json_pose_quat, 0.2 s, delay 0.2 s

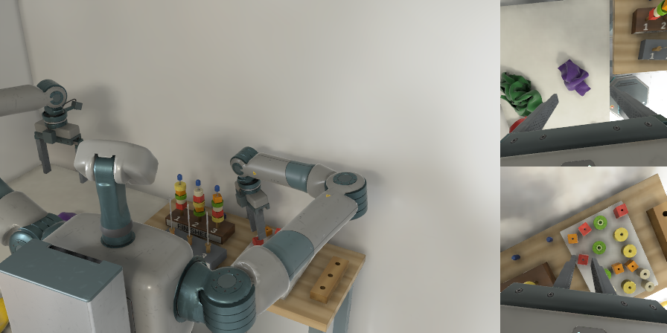R 626 -70 64, 13 -11 -99, -62 -78 0, 37. L 446 495 229, 0 0 -100, 0 -100 0, 128. Base. Camera -693 -616 1090, 80 35 -49, 40 -91 1
{"right": {"position": [0.626, -0.070, 0.064], "rotation": [0.027, 0.940, -0.330, 0.081], "gripper": 0.037}, "left": {"position": [0.446, 0.495, 0.229], "rotation": [0.001, 1.000, 0.000, -0.001], "gripper": 0.128}, "base": [0.000, 0.000, 0.000]}

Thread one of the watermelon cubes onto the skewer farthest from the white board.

{"right": {"position": [0.626, -0.070, 0.044], "rotation": [0.028, 0.938, -0.334, 0.082]}}
